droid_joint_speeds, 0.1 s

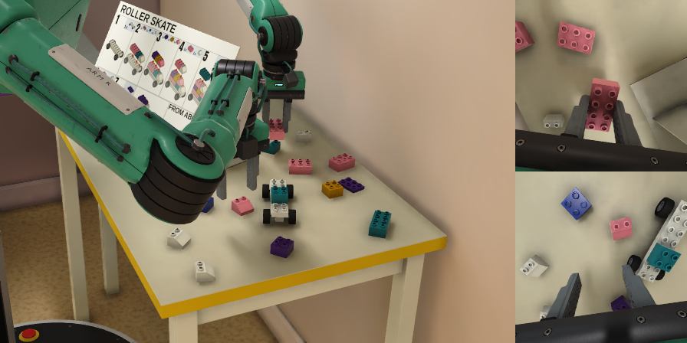R joints 60 21 -88 109 60 -90 -41, 442 -6 84, 1 0 -100, 78 63 1, 54. L joints 75 58 -104 111 -108 70 -22, 490 298 73, -1 1 -100, -99 -16 1, 30. Torso joints 687. Base. Camera 584 -1294 799, -7 88 -47, 100 10 3

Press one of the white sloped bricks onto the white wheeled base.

[-0.03, 0.24, -0.24, 0.45, -0.14, 0.04, -0.38, 0.51, 0.10, -0.52, -0.01, -0.15, 0.08, 0.10, 0.34, 0.82, 0.002, 0.000, 0.000, 0.00]
